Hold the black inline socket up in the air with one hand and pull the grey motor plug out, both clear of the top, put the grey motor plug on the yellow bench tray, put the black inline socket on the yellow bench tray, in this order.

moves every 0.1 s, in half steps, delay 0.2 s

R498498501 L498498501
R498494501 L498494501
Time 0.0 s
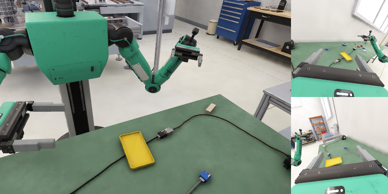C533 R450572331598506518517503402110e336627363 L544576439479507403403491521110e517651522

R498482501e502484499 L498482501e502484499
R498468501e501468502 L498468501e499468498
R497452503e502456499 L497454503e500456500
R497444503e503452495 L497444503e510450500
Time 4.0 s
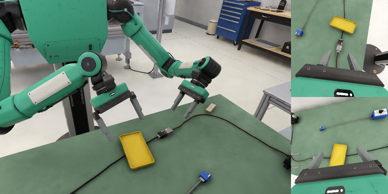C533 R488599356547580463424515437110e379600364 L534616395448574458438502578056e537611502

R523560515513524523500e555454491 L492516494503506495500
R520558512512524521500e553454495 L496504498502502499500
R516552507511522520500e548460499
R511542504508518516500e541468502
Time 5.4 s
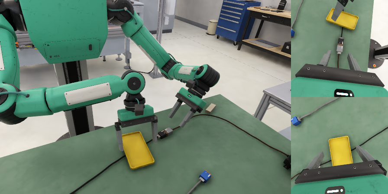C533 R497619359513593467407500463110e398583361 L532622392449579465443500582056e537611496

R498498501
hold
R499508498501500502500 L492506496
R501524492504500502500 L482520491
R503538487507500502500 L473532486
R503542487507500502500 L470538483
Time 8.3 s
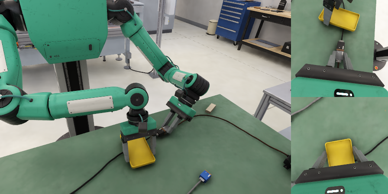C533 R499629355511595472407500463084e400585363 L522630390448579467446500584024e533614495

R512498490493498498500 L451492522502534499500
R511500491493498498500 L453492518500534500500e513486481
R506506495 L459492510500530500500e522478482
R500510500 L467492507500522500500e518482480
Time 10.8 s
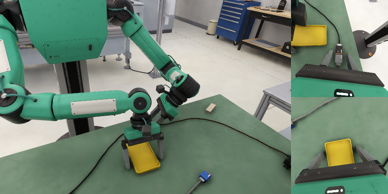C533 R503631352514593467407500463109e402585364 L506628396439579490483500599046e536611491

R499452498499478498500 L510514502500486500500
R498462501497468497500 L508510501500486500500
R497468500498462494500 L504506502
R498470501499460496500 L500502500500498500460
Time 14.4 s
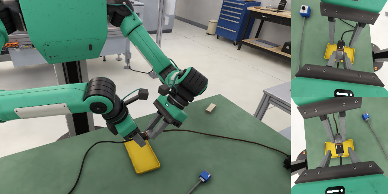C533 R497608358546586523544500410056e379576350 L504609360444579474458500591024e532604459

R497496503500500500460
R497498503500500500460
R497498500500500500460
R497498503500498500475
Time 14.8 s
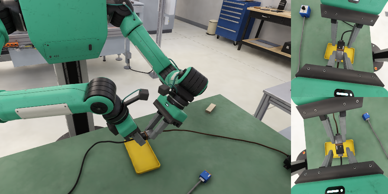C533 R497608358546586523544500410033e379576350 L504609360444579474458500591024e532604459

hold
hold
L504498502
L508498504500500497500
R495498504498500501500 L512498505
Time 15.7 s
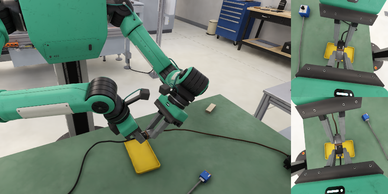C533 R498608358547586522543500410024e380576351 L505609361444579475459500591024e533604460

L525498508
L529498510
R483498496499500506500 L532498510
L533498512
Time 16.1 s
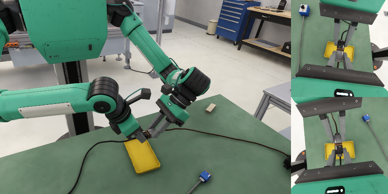C533 R498608359546586522544499410024e380576351 L506609362443578475460500591024e533604460

L518496509500500497500
L516498510
L516498510e501500502
L511498507
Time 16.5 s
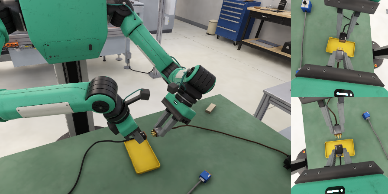C533 R497608358544587522544500410024e380575350 L512609364446580475459500591024e536602462

hold
hold
R497498500 L497498503
L496500501
L485510491
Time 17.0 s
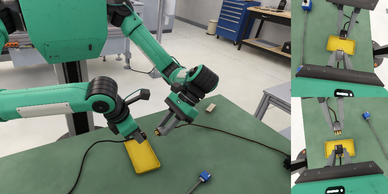C533 R497608358544587522544500410024e380575350 L514609364446580475459500591024e536602463

L474522478
L463534468498500501500
L458538465
L459546466
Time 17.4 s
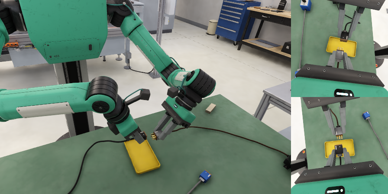C533 R497608358544587522544500410024e380575350 L511613361445580475459500591024e535603462

L463548471498500501500
L472550479
L481544487e475518492
L489534493
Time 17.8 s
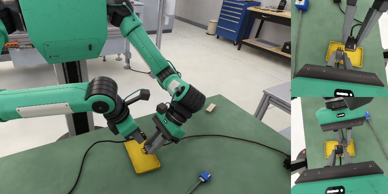C533 R497608358544587522544500410024e380575350 L503623355444579475459500591024e529606458

L493524498
L497512500
L497506500500500500517
hold
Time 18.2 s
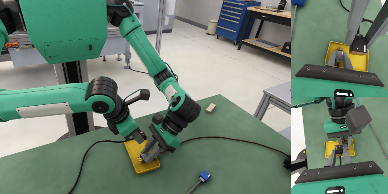C533 R497608358544587522544500410024e380575350 L501630353444579475459500591024e526609457

L498498501
hold
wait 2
R497508513499514498500 L504474505
R497518521499528498500 L509450508
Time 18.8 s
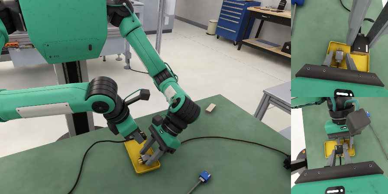C533 R497608358544587522544500410024e380575350 L501631353444579475459500591041e526609457

R495522525499534498500 L526428515
R495522525500534497500 L542422522
R493524524500534497500 L563428529502500496500e535466502
R495526522500534500500 L575438534505500488540e538462505
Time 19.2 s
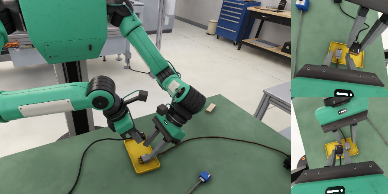C533 R496612362548587513526500403024e378578351 L505620355444579475459500591041e529606457

R495526522500534500500 L582448539507500484540e545454510
R497526521500534497500 L582452539507500484540e558440520
R494528518500534497500 L572460537507500486537e558438523
R494530515499534498500 L558468530505500488500e549440522
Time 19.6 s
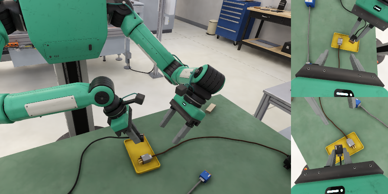C533 R496618366551586501501500400024e376583353 L522608362451584477459500591083e537598459

R495532512500532500500 L532482517504500492500e529460510
R495532509499530498500
R494530508499518498500
R495524507
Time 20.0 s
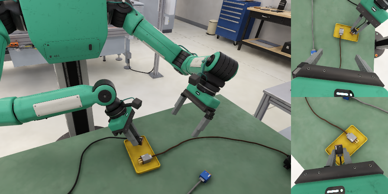C533 R495625369550586489477500403024e376589356 L532602367458588480458500591110e548587464

R497516503
R498506501500500500517
R498500501
hold
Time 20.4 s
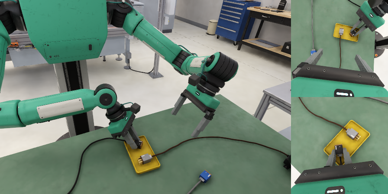C533 R495630369550585485472500404024e376593358 L532603367458588480458500591110e548587465

hold
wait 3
R493476504
R487452503
R478428505
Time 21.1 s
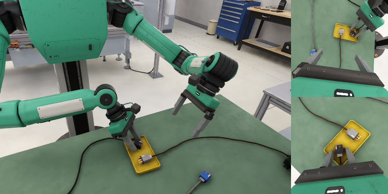C533 R495630370550585485472500404041e376593358 L532603367458588480458500591110e548587464

R469418510500500500540
R456412513500500500540
R450418515501500502540
R452430514501500502540
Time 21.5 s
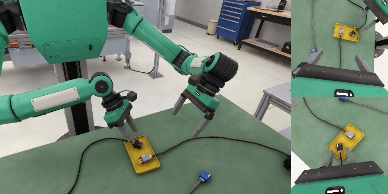C533 R491617371550585485472500404042e375588355 L532603367457588480458500591110e548587464

R459446513500500500528 L498496501
R474468509
hold
hold
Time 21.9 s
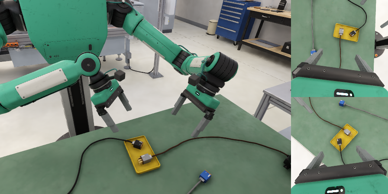C533 R481602373550585485472500404110e370583351 L532603367457588480458500591110e548587465

hold
hold
hold
hold
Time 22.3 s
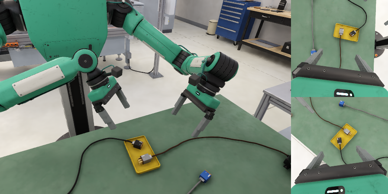C533 R480601374550585485472500404110e369582351 L532602367458588480458500591110e548587464

hold
hold
hold
hold
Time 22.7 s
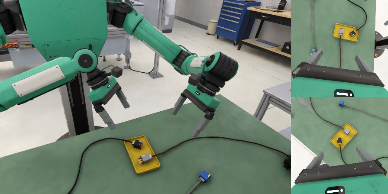C533 R480601374550586485472500404110e369582351 L532602367458588480458500591110e548587464

hold
hold
hold
hold
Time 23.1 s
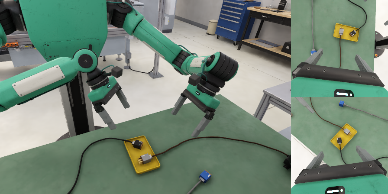C533 R480601374550586485472500404110e370582351 L532602367458588480458500591110e548587464

done
